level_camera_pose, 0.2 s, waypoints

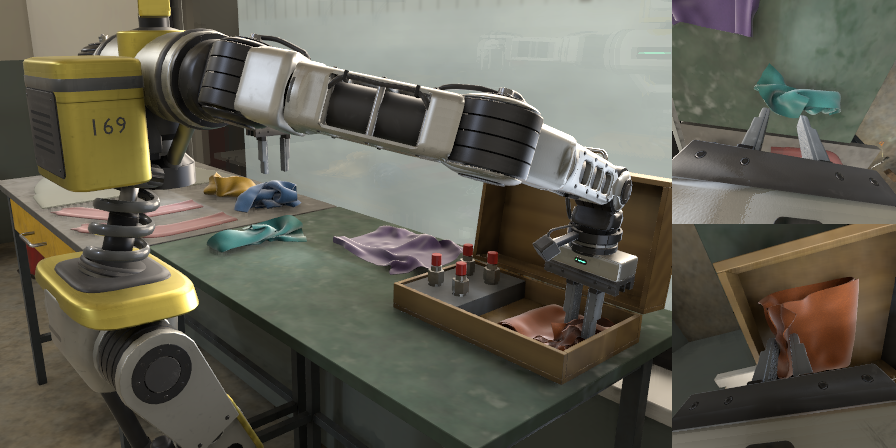R 349 405 849, -3 100 4, -61 -5 79, 18. L -140 276 1406, 0 100 0, -83 0 -56, 40. Base. Camera 1207, 0 28 96, 100 1 0
R587601462497600504439495579018 L465569601500600500417500444040 B500500500

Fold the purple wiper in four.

R587598462498600503439496579024 L465569602
